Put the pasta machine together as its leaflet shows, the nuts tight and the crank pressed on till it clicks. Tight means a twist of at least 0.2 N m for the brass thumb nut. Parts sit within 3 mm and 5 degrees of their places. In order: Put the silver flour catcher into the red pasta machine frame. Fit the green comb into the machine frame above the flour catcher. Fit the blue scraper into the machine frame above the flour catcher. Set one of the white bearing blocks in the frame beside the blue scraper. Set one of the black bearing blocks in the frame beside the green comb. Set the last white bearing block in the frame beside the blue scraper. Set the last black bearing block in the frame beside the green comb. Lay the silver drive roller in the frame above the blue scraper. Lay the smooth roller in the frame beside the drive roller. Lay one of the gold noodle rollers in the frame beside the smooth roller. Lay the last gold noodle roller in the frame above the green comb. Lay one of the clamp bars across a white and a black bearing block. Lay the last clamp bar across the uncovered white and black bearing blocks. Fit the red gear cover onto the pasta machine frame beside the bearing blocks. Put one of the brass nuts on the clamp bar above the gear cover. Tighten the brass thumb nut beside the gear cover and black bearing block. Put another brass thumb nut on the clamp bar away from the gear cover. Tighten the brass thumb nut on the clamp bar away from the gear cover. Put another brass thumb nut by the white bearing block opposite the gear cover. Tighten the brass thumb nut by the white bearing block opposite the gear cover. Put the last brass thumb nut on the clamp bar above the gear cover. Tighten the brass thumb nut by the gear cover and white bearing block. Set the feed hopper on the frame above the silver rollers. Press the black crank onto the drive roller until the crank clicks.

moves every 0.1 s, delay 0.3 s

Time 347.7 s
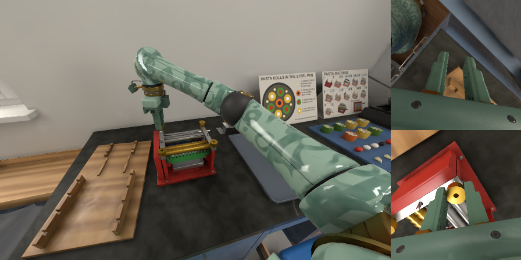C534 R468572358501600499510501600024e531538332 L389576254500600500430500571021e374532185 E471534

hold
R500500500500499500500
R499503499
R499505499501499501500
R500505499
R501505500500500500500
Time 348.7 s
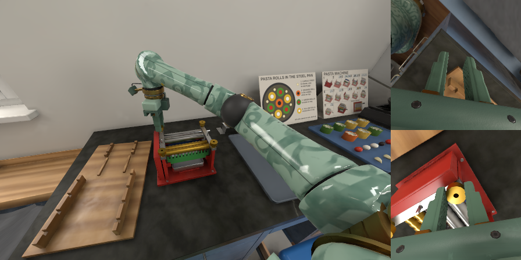C534 R467574358500600500509500600024e531540332 L389576254500600500430500571021e374533185 E471534

hold
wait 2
R500500500500516500500
R500500500500533500500
R500500500500545500500
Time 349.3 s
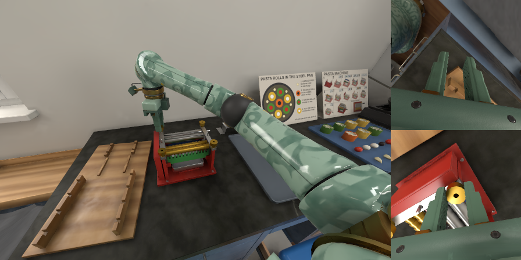C534 R467574358500600500509500600024e531540332 L389576254500600500430500571021e374533185 E471534

R500500500500551500500
R500500500499554500500
R500500500499555500500
R500500500500555500500
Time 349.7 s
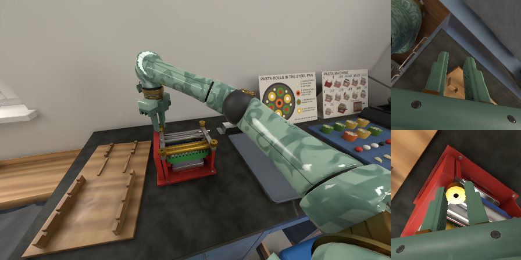C534 R467574358500600500563500578024e532536332 L389576254500600500430500571021e374533185 E471534

R500500500500555500500
R499500500500555500500
R499500500500555500500
R499500500500555501500
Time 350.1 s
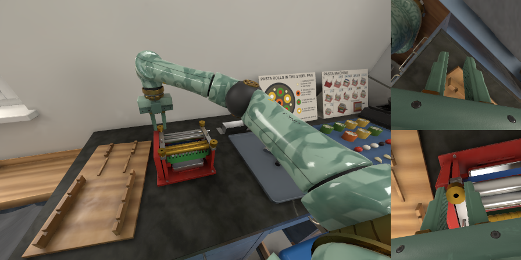C534 R468574358501600499600499508024e533530332 L389576254500600500430500571021e374533185 E471534

R499500500500555501500e501484497
R499500500500554500500
R498500500500554500500
R498500500500555501500
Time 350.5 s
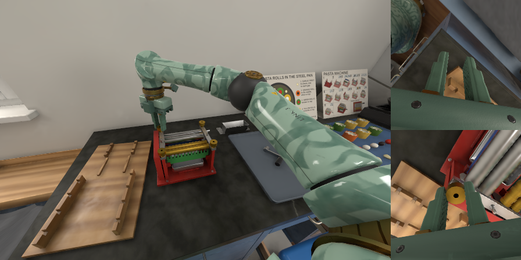C534 R468574358500600499575499434024e534525331 L389576254500600500430500571021e374533185 E471534

R498500500500555501500
R498500501500555500500
R498500501500555500500
R498500501500556501500e500497499
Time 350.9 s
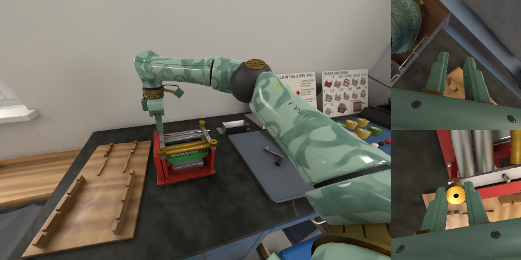C534 R468574358501600499505499400024e533519329 L389575254500600500430500571021e374532185 E471534

R498500501500555501500e500501501
R498500502500555501500e500502501
R498500502500555501500e500500500
R498500502500554501500e500500500
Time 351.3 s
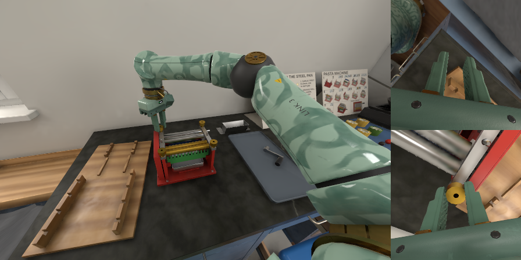C534 R468574358501600499424500435024e533517328 L389575254500600500430500571021e374532185 E471534

R498500502500555501500e500500500
R499500502500556500500e500501500
R499500502501554500500e499502501
R499500502501548501500
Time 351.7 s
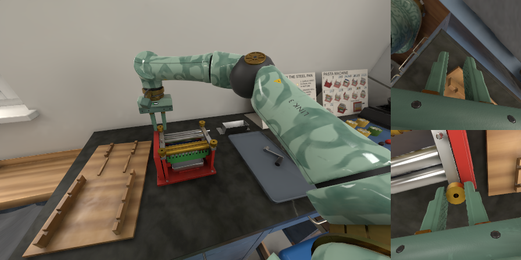C534 R468574358501600499400501509024e533517328 L389575254500600500430500571021e374532185 E471534

R499500502501539501500
R499500502501524500500
hold
hold
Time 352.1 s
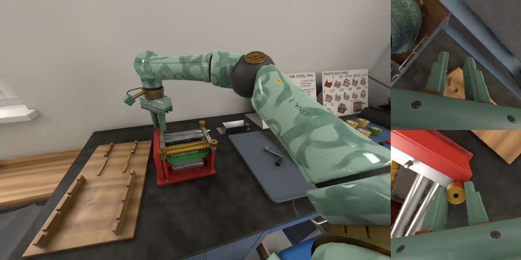C534 R468574358501600499423501563024e533516327 L389576254500600500430500571021e374533185 E471534

hold
R500500500500500500500
hold
hold
hold
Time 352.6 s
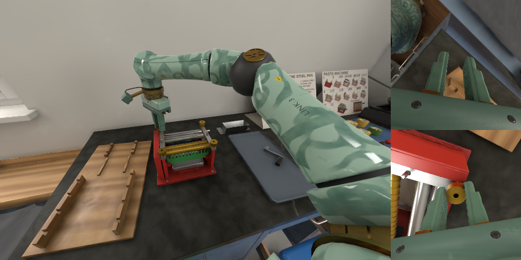C534 R468574358501600499429501570024e532515327 L389576254500600500430500571021e374532185 E471534

R500499500500500500500
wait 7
R500500501501482500514
R500500501501465500511
R500500501500453500500
R500500500500447500500
R500500500500444500500
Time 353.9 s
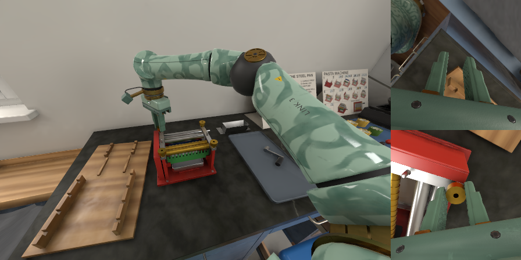C534 R468574358501600500418501557035e533517328 L389576254500600500430500571021e374532185 E471534

R501500499500443500500
R501500499500444500500
R501500499500444500500
R500500500501443499500
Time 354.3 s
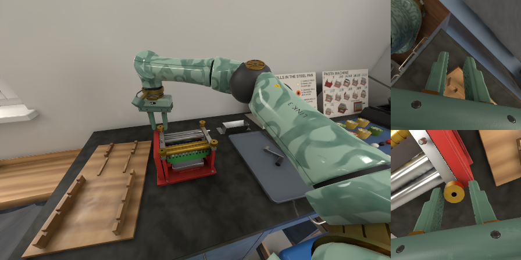C534 R467574358500600499401500484035e534523330 L389576254500600500430500571021e374532185 E471534

R500500500501443500500
R500500499500444500500
R501500499500443500500
R500500499500444499500
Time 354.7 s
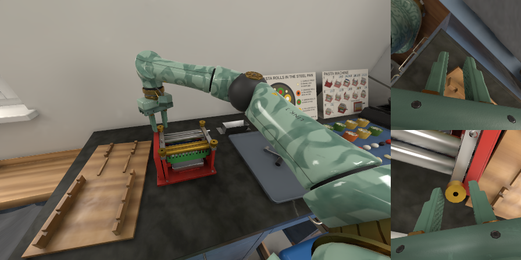C534 R467574358500600500445500417035e534529332 L389576254500600500430500571021e374532185 E471534

R500500499501443500500
R500500499500443500500
R501500500500444500500
R500500500501444500500
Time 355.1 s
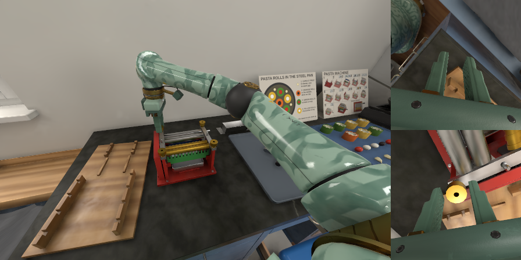C534 R467574358500600499534499406035e533535332 L389576254500600500430500571021e374532185 E471534

R500500500501443500500
R501500499500443500500e496508500
R501500499500443500500e499503500
R500500499500444500500e499503499
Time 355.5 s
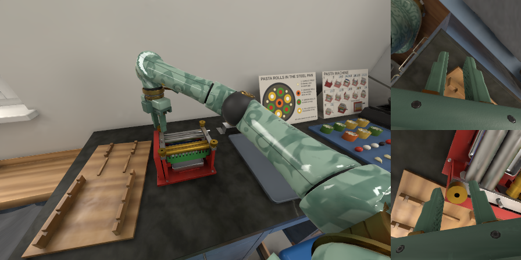C534 R467574358500600499588500452035e531541332 L389576254500600500430500571021e374532185 E471534

R500499500501443500500e499500500
R500499500501443500500e500500500
R501499500500443500500e501500500
R501499499500443500500e501499500
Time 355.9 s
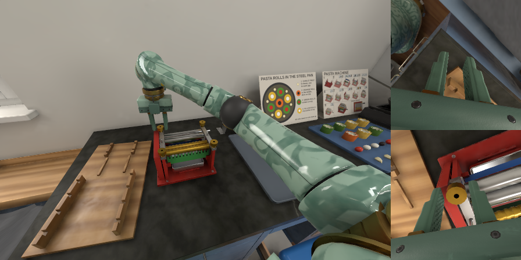C534 R467574358501600499595500532035e530542332 L389576254500600500430500571021e374533185 E471534

R500500499500445500500e501500500
R500499500500450500500
R500500500500461500479
R500499500500491501500
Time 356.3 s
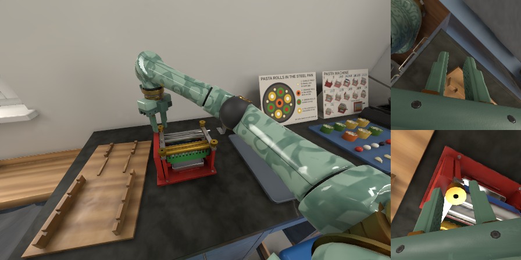C534 R468574358501600500541500591035e530542332 L389576254500600500430500571021e374533185 E471534

R501499499500523500500
R501499500500544500500
R501499500500554500500
R501499500500558500500
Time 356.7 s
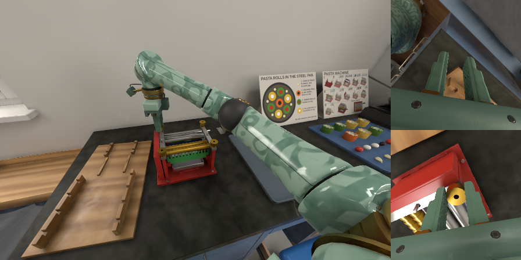C534 R467574358500600499507501600024e530542332 L389575254500600500430500571021e374532185 E471534

R501499499500559500500
R501499499500558500500
R500499499499557500500
R500499499499557500500
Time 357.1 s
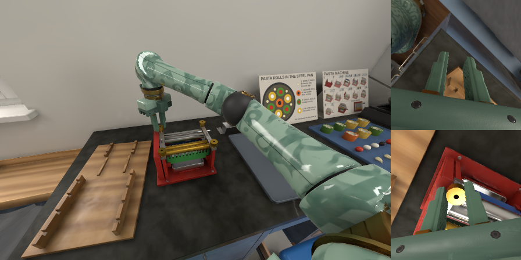C534 R467574358500600500575500567024e532536332 L389575254500600500430500571021e374532185 E471534

R500499499500557500500
R499499498500557500500e501482497
R499499499500557500500
R498499499500556500500
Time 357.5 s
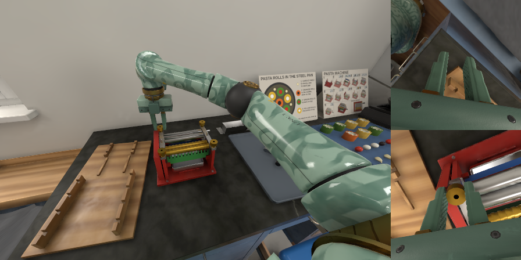C534 R468574358500600499599499490024e533530332 L389575254500600500430500571021e374532185 E471534

R498499499500557501500
R498499499500557501500
R497499500500557501500
R497499500500557501500e497483493
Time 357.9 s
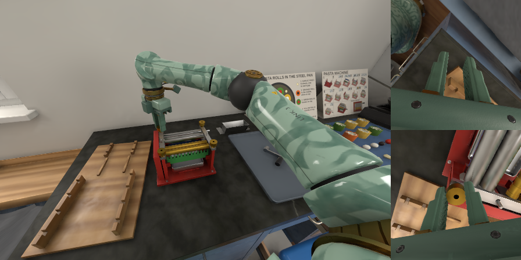C534 R468574358501600499560499420024e534524331 L389575254500600500430500571021e374532185 E471534

R497499501500557501500
R497499501500557501500e497490496
R497499502500556501500e499498499
R497499502500556501500e498500500
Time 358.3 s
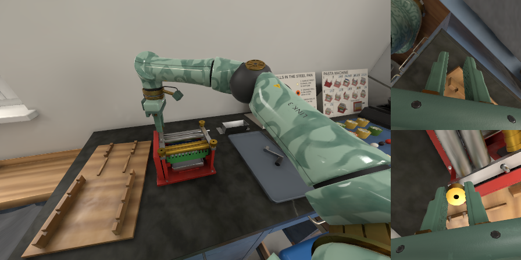C534 R468574358501600499481499402024e533518328 L389575254500600500430500571021e373532185 E471534

R497499502500557501500e499500500
R497499503501557501500e499500500
R498499503501557501500e500503502
R498499503501557501500
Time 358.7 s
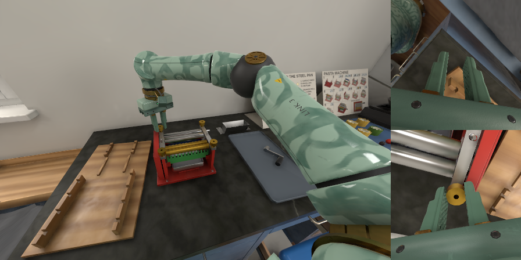C534 R468574358501600499415500447024e533517328 L389575254500600500430500571021e374532185 E471534

R499499503501556501500e500500501
R499499503501550500500
R499499503501541500500
R500499503501524500500
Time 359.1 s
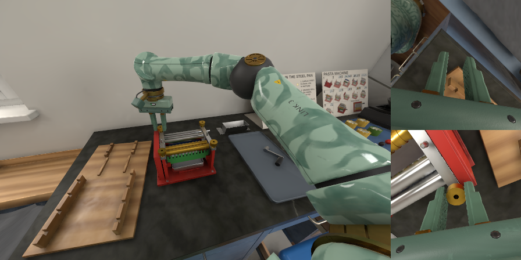C534 R468575358501600499404501527024e533517328 L389576254500600500430500571021e374533185 E471534

R500499503501509500500
hold
R500499503501500500500
R500500500500500500500
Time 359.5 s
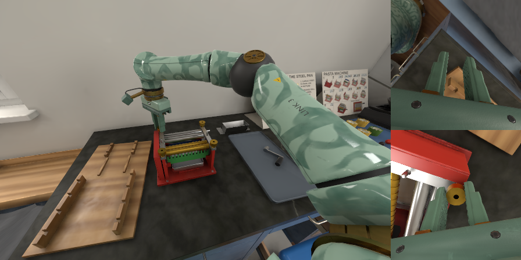C534 R467575358501600499428501569024e532516327 L389576254500600500430500571021e374533185 E471534

hold
hold
hold
R500500500500500500500
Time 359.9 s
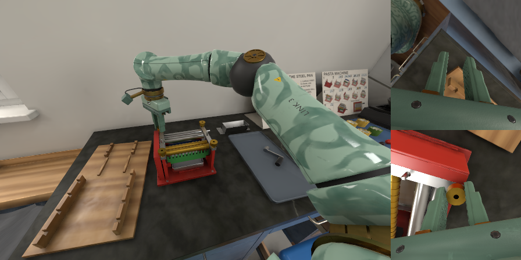C534 R467574358501600499428501570024e533516327 L389576254500600500430500571021e374533185 E471534

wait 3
R500499500500497500514
R500499501501483500511
R500499502501468500500
R501500501500455500500
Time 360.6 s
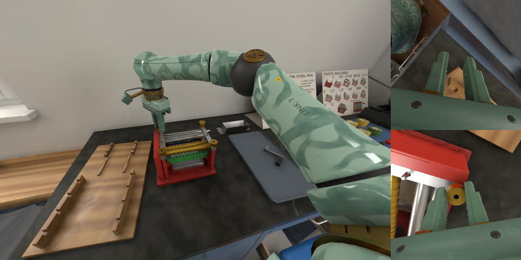C534 R467574358501600499427501569024e533516327 L389576254500600500430500571021e374533185 E471534

R501500500500447500500
R501500500500444500500
R500500500500444500500
R500500500500444500500
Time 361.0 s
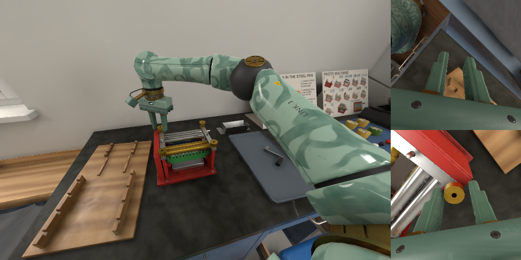C534 R467574358500600499400500505035e534520329 L389576254500600500430500571021e374533185 E471534

R500500499500443500500
R501499499501443500500
R501500499501443500500
R500500499500444500500
